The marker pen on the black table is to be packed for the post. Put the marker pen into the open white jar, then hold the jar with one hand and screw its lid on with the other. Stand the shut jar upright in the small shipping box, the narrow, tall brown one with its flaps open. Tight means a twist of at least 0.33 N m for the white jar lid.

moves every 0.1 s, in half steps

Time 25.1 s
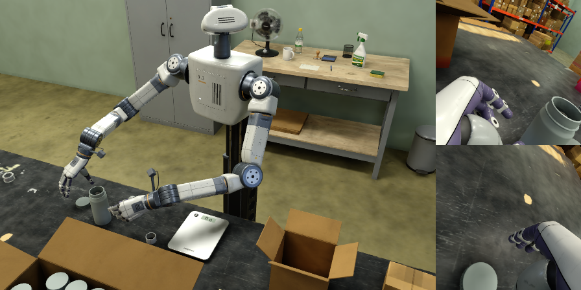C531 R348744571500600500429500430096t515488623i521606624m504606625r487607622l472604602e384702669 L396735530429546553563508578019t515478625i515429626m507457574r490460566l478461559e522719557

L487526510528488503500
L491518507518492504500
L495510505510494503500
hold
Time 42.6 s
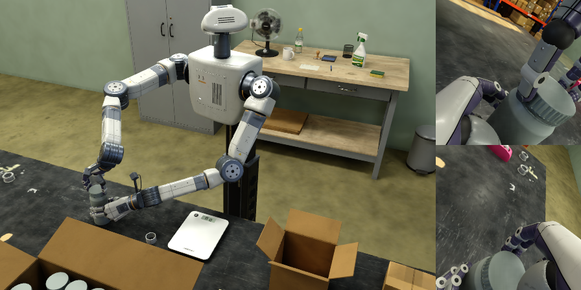C531 R376726545501600500417500556054t509513624i525581625m508583625r490543555l478542551e392658611 L377745545425539554558500581058t513488624i524416626m506415625r490457556l478458550e504717565

R500500500502554502500
R500500500502534502500t515536491 Lt507464492i498517498
hold
Rt517536491i496483497
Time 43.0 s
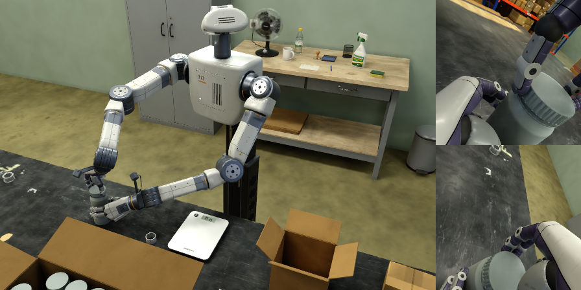C531 R376726545500600500432500574054t509513624i525580625m507582625r490543555l478542551e397660606 L377745544426538555559500581058t513488624i524416626m507415626r490457556l478458550e504717565

R498500504500504500500 Lt508464492
Lt508468493i498516498m499517496
Rt517536491 Lt504485499i499507500m500508499
Lt500501500i500499500m500499500
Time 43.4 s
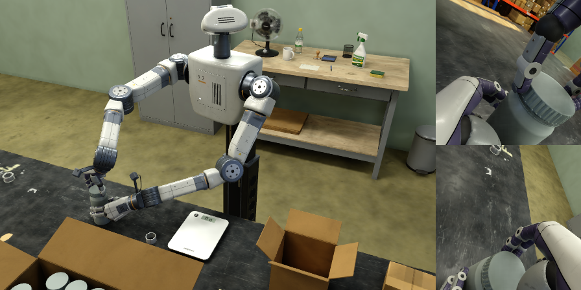C531 R376726545500600500432500574054t510512624i524580625m507582625r490543555l478542551e397660607 L377745545426539555559500581058t513488624i525416626m507414626r490457556l478458550e504717565

Rt518537491 Lt500503500i500498500m500498500
Lt500504500i500496500m500496500
Rt501536491m500485496 Lt501515500i500489500m500487500r500502502l500501501
Rt494535492i499481497m501487497 Lt502517500i499483499m500486500r500502506l501502505
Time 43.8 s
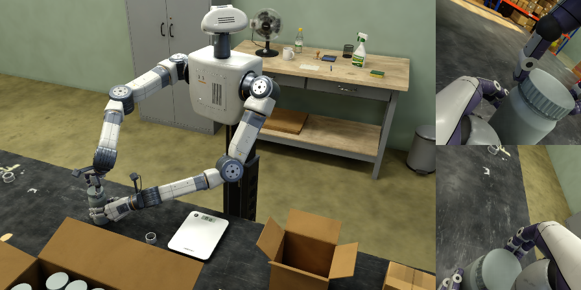C531 R376726545500600500434500575053t530513624i522582625m505578625r490543555l478542551e397660606 L377746544425539554558500582071t513495624i525409626m507408626r490458556l478458551e504717565

Rt491535492i499480497 Lt502511500i499489499m499493499r500500505l500502504
Lt501502500i499500500r500501503l500500504
Rt493535491 L504498499t501498500r500500502l500501504
L509496493i500503500r500500502l501501504
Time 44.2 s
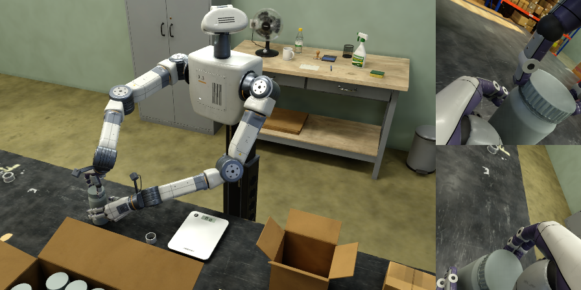C531 R376726545500600500434500575054t522513625i522582625m505580625r490543555l478542551e397660606 L377745544425539553558500582089t515505624i524401626m506401625r490460562l478460556e505717565

R500494498t496535491i500481497m501484496 L520490486r500500502
R500488498 L529484479r500500502
R502474498 L544476469r500500502l500500501
R502460500500498502500 L558466459498498498500r500500502
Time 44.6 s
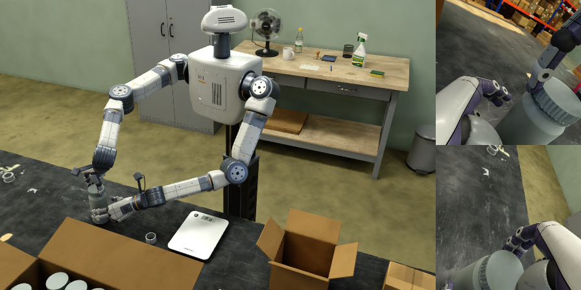C531 R376723545500600500434500575054t517512624i524582625m506581625r490543555l478542551e397659606 L383742540425539553557500582087t515504624i524402625m506402625r490459564l479461559e510719563

R504444497498492504500 L568458452499494496500
R509432493497486506500 L575450449499492494500
R513420490495476509500t500535491e484436512 L582442444497488494500e569504478
R520418486494466513500e484430516 L588438440495486491500e569500476
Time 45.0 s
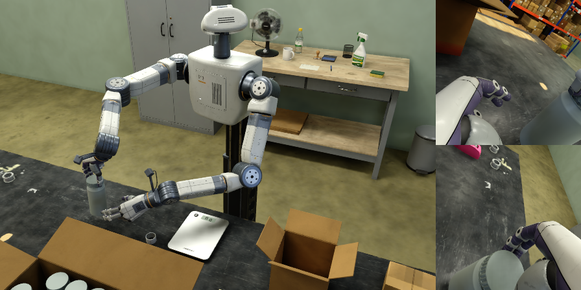C531 R377712544497600499429499570054t517512624i524582625m506581625r490543555l478542551e394650608 L396734531424542549554499584087t515504624i524402625m506402625r490459565l479461560e524721559

R524418483492458517500 L590434437495484489500e565498478
R529418479492452519500 L590432437496484487500e559494477
R529416479491450521500 L589432436495484489500e556488473
R529418477489448521500 L589434436495484489500e554482470
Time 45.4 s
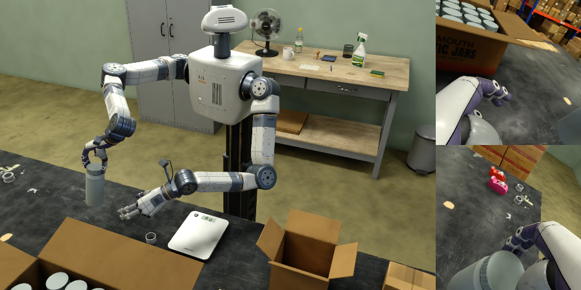C531 R382693539485598489409491541054t515512624i524581625m506582625r490543555l478542551e391637613 L416719515422550537542498591087t515504624i524402625m506402625r490459566l479461560e536720554

R527420479490448519500 L589434436496482487500e550476468
R527418477490448519500 L589430436496482487500
R529420481489448521500 L589432436496484487500
R534424486489448521500 L589432434497484490500
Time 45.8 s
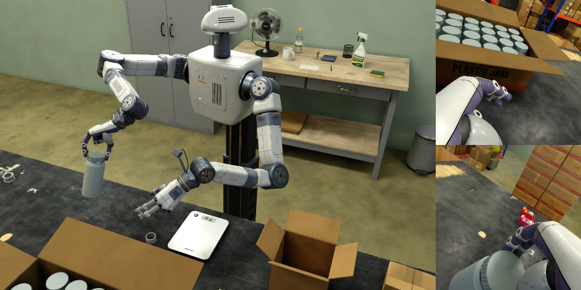C531 R388677534477594475403479507054t515512624i524581625m506582625r490543555l478542551e388626619 L435706502423558525530498595087t515504624i524402625m506402625r490459566l479461560e546714548

R541432495489448521500 L589432434495484489500
R548442504489448521500 L586434438495484489500
R556456517489448521500 L577442447495486489500
R565466528490450519500 L564452456497488492500
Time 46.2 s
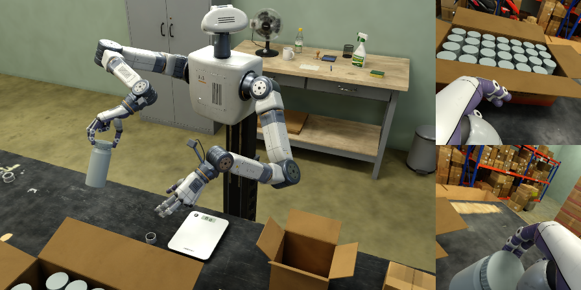C531 R397664534476588459411463474054t515512624i524581625m506582625r490543555l478542551e385619628 L452693489425564515519499598087t515504624i524402625m506402625r490459566l479461560e555707541

R572474537490450519500 L546464467499490494500
R572478539490450519500 L531476478499494496500
R564482536490454517500 L516488488
R553484531492464513500 L505496495500498498500
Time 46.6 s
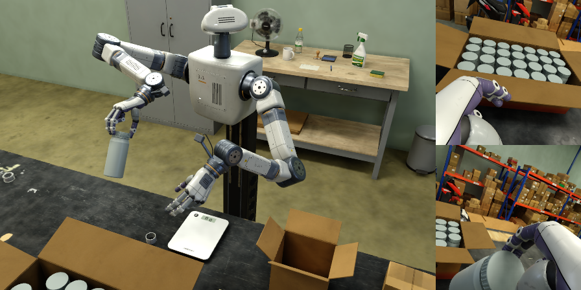C531 R412659541480582446430449450054t515512624i524581625m506582625r490543555l478542551e381616637 L459688484426567510514500599087t515504624i524402625m506402625r490459566l479461560e558703539

R540490521495474509500
R525494511497482506500
R513496506500490504500
hold
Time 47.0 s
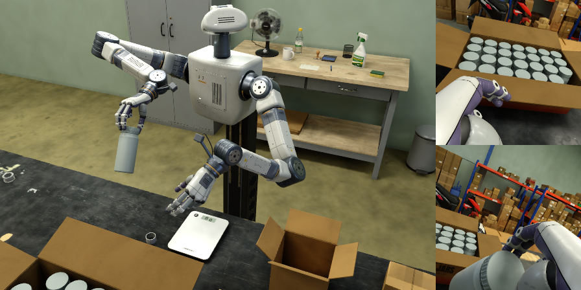C531 R418657544484579441441445442054t515512624i524581625m506582625r490543555l478542551e380615641 L459688483426567510513500599087t515504624i524402625m506402625r490459566l479461560e558703538

hold
hold
B499502501
B498508507
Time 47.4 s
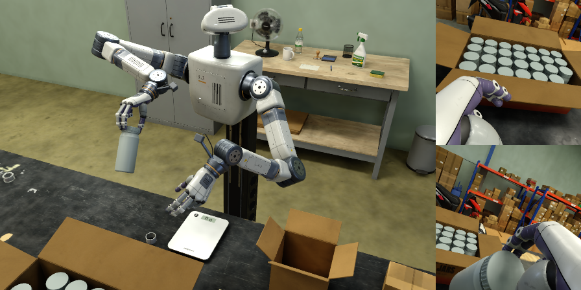C531 R419657544484579441441445441054t515512624i524581625m506582625r490543555l478542551e380615641 L460688483427567510513500599087t515504624i524402625m506402625r490459566l479461560e558703539

B496518517
B493529529
Rt503535491 B491540540
B490551549
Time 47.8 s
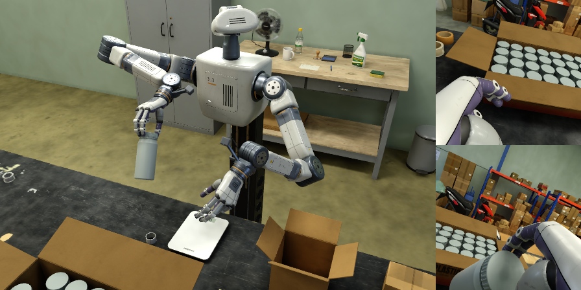C531 R440657531490579440446445436054t515512624i524581625m506582625r490543555l478542551e391615627 L487688475426567503504500600087t515504624i524402625m506402625r490459566l479461560e577703538

B490558556
B492564561
R502500500498500500500 B495567563
B497569564
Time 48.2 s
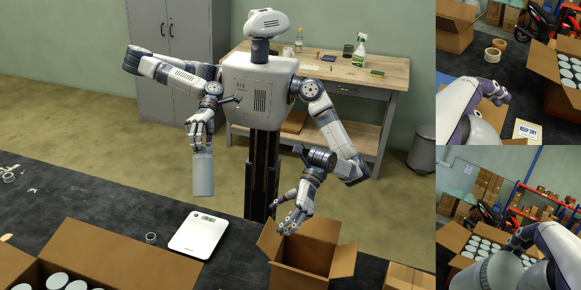C531 R488657508501579439458444428054t515512624i524581625m506581625r490543555l478542551e420615595 L544688460426567490486500599087t515504624i524402625m506402625r490459566l479461560e618703539

B500567563
B504562560
B506557555
B507548547
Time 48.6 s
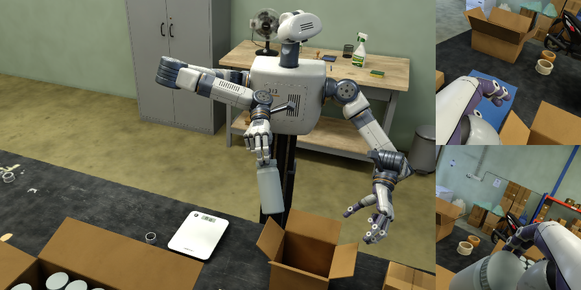C531 R534657489511579440471444422054t515512624i524581625m506581625r490543555l478542551e453615564 L597688452429567478470499595087t515504624i524402625m506402625r490459566l479461560e658703544

Rt504535491i498482497 B507539538
R489498505 B506528528
B504516516
hold
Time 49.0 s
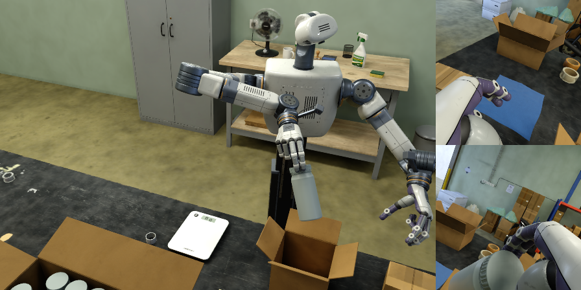C531 R554657483515579441477444420054t516512624i524582625m506581625r490543555l478542551e471615549 L619688450430567473463499593087t515504624i524402625m506402625r490459566l479461560e677703547

hold
hold
hold
hold
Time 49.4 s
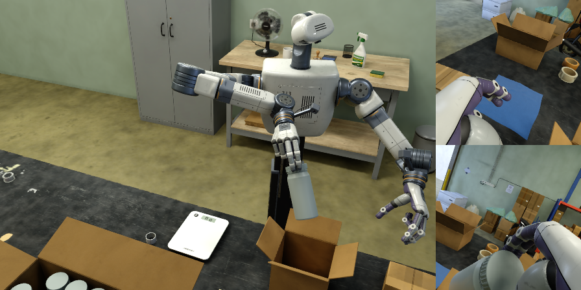C531 R551657484515579440476444420054t516512624i524582625m506581625r490543555l478542551e471615549 L616688451431567473463500593087t515504624i524402625m506402625r490459566l479461560e676703547

hold
R504500499 B500500500
hold
hold
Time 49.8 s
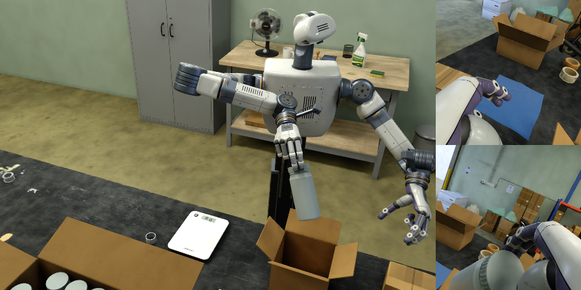C531 R552657483515579441477444420054t516512624i524582625m506581625r490543555l478542551e471615549 L618688451431567473463499593087t515504624i524402625m506402625r490459566l479461560e676703547

hold
Rt502535491
hold
R504500497502500500500
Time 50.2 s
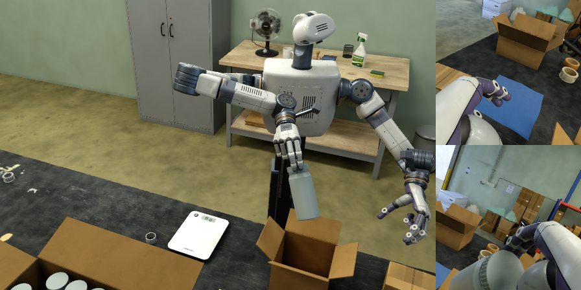C531 R552657483515579441476444420054t516512624i524582625m506581625r490543555l478542551e471615549 L617688451431567473463499593087t515504624i524402625m506402625r490459566l479461560e676703547

R503502492506498503500
R502506482511494505500
R506510467521488511500
R512516453529484514500
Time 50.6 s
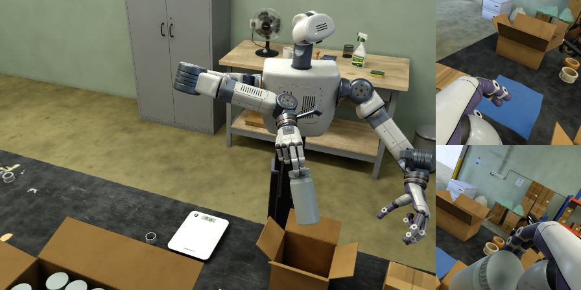C531 R553659479514586450484453413054t516512624i524582625m506581625r490543555l478542551e471615549 L617688451431567473463500593087t515504624i524402625m506402625r490459566l479461560e676703547

R518520440538480517500
R521524432542476519500t501535491m500483495
R519524428544476520500
R519530432542476517500
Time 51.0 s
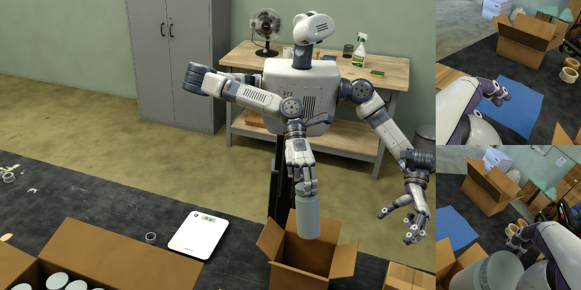C531 R556665466507598480503480402054t515512624i524581625m506581625r490543555l478542551e479613545 L617688451431567473463500593087t515504624i524402625m506402625r490459566l479461560e676703547

R517538442536478515500
R514554453529484514500
R510572469519490510500
R504586482509494505500
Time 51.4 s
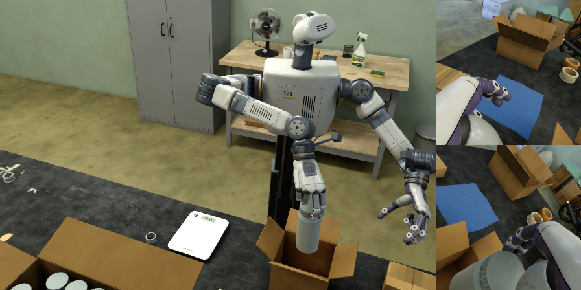C531 R559675459501600498514498401054t515512624i524581625m506582625r490543555l478542551e490620536 L617688451431567473463500593087t515504624i524402625m506402625r490459566l479461560e676703547

R501598494504496502500
R498604498
R500606500e504544486
R500604500e505540489
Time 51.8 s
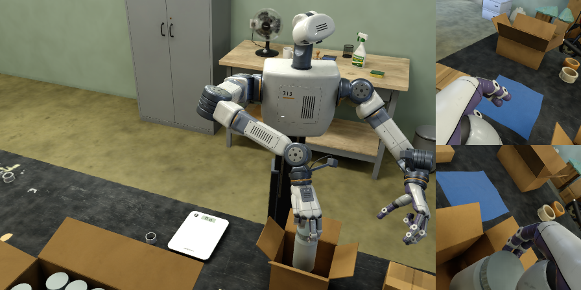C531 R558698458500600500515500401054t515512624i524581625m506582625r490543555l478542551e491629533 L617688451431567473463500593087t515504624i524402625m506402625r490459566l479461560e676703547

R502600502e508546487
R500592502e505548489
R500580502
R498564500
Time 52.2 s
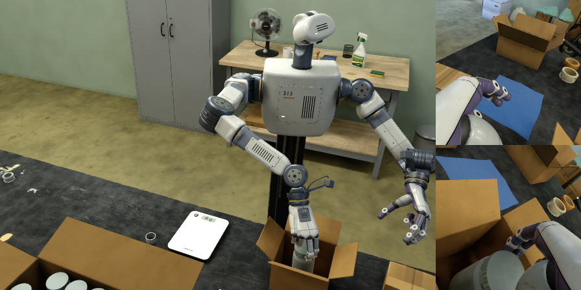C531 R559716458500600500515500401054t515512624i524581625m506582625r490543555l478542551e492638530 L617688451431567473463500593087t515504624i524402625m506402625r490459566l479461560e677703547

R500548500
R500536500
R500526502
R500518500
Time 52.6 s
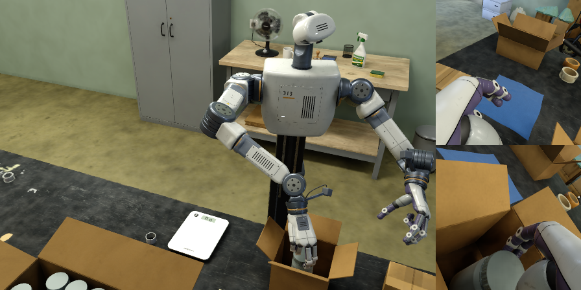C531 R559723458500600500515500401054t515512624i524581625m506582625r490543555l478542551e493643530 L617688451431567473463500593087t515504624i524402625m506402625r490459566l479461560e676703547

R500512500
R500508500
hold
Rt503535492
hold
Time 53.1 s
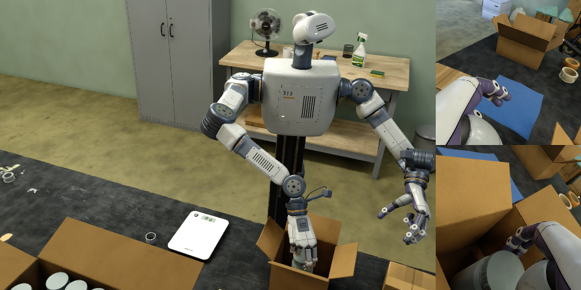C531 R559724458500600500515500401054t515512624i524581625m506581625r490543555l478542551e494644529 L617688451431567473463500593087t515504624i524402625m506402625r490459566l479461560e677703547

hold
Rt502522497i498489499m500489498
Rt500504500i500498500m500498500
Rt500498500i500502500m500502500
Rt500497500i500504500m500504500
Rt500492499i500508500m500508500r500499501l500499501
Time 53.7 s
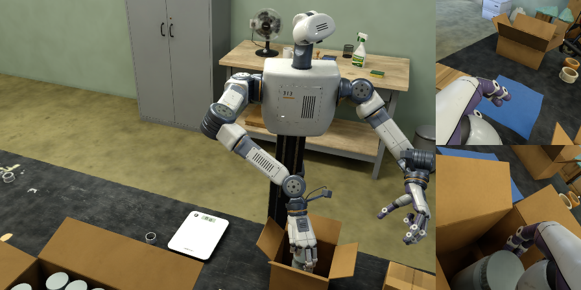C531 R559725458500600500515500401061t515509624i524585625m506585625r490543556l478542551e494644529 L617688451431567473463500593087t515504624i524402625m506402625r490459566l479461560e677703547

Rt500486499i500514500m500514500r500499502
Rt500490500i500509500m500508500r500498506l501498505
Rt500496500i500503500r500499504l501499503
Rt500501501r500498507l501499506
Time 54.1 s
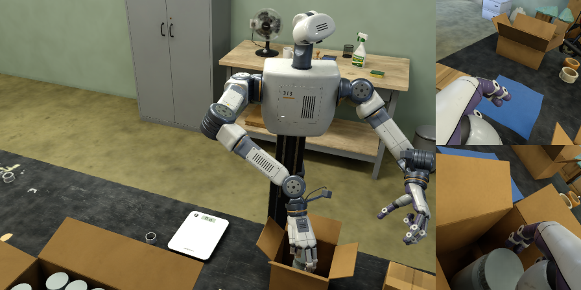C531 R559725458500600500515500401082t515498624i524595625m506594625r490541561l479540555e494645529 L617688451431567473463500593087t515504624i524402625m506402625r490459566l479461560e676703547

R500500500t500502500r500499505
R500498500l500499504
R500490500t500501500r500500502
R500476500
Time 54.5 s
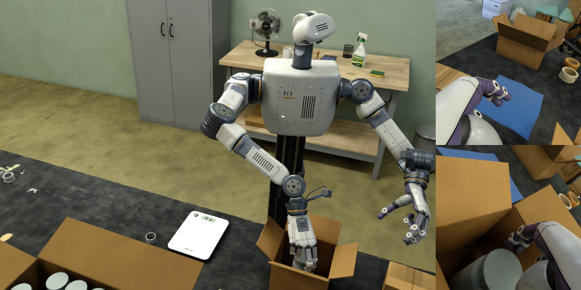C531 R559723458500600500515500401080t515500624i524594625m506594625r490540566l478539559e493644530 L617688451431567473463500593087t515504624i524402625m506402625r490459566l479461560e676703547

R500460500
R500446502498502500500
R499432506494504497500
R496424514489506495500
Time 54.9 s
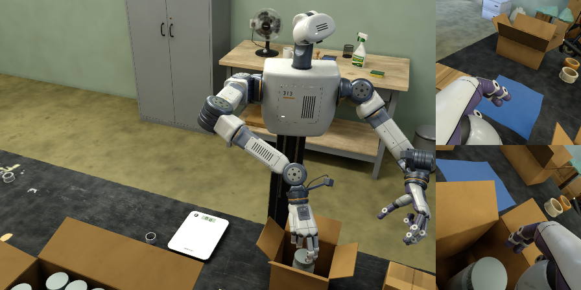C531 R559712459501600497513497401079t515500624i524594625m506594625r490540566l478539559e491638531 L617688451431567473463499593087t515504624i524402625m506402625r490459566l479461560e677703547

R493424523483512492500
R490430533475518487500
R487438543468524484500
R486444549462526481500
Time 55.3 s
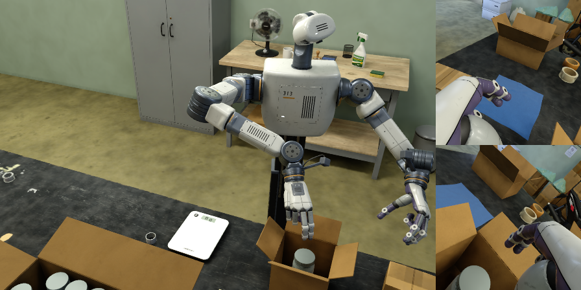C531 R556697465508597477499477403079t515500624i524594625m506594625r490540566l478539559e483632536 L617688451431567473463500593087t515504624i524402625m506402625r490459566l479461560e677703547

R488446551458528481500
R490452547460526481500
R493458541466522484500
R494468530473518487500
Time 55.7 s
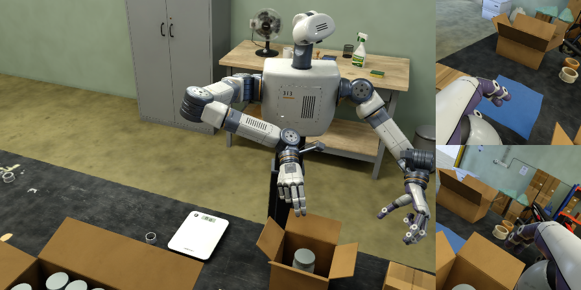C531 R555687474514586451478454414079t515500624i524594625m506594625r490540566l478539559e476633539 L617688451431567473463500593087t515504624i524402625m506402625r490459566l479461560e677703547

R496480520483512492500
R497490512491506495500
hold
hold
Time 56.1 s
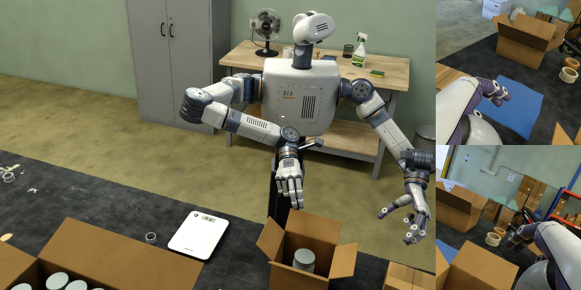C531 R554685475515582445473449418079t515500624i524594625m506594625r490540566l478539559e476634539 L617688451431567473463500593087t515504624i524402625m506402625r490459566l479461560e677703547

hold
hold
R502500500
hold
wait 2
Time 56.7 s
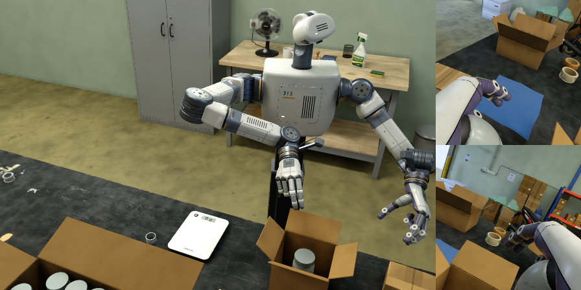C531 R554685476515582445473449418079t515500624i524594625m506594625r490540566l478539559e476634539 L617688451431567473463500593087t515504624i524402625m506402625r490459566l479461560e676703547

hold
hold
hold
hold
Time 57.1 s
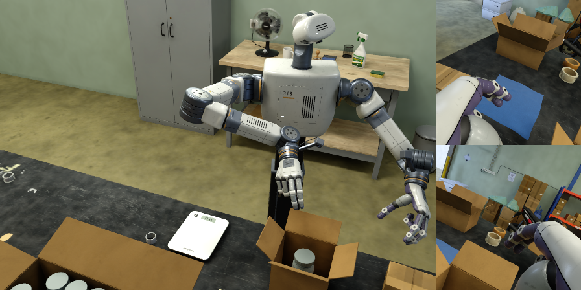C531 R554685476515582445473449418079t515500624i524594625m506594625r490540566l478539559e476634539 L617688451431567473463500593087t515504624i524402625m506402625r490459566l479461560e676703547

hold
hold
hold
hold
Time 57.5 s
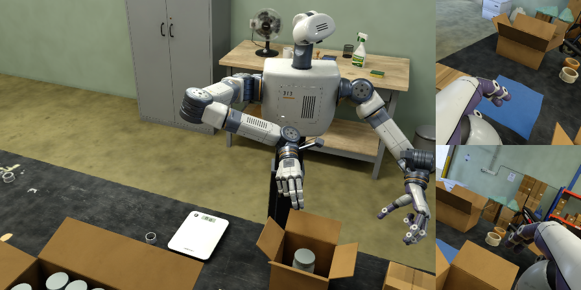C531 R554685476515582445473449418079t515500624i524594625m506594625r490540566l478539559e476634539 L617688451431567473463500593087t515504624i524402625m506402625r490459566l479461560e676703547

done
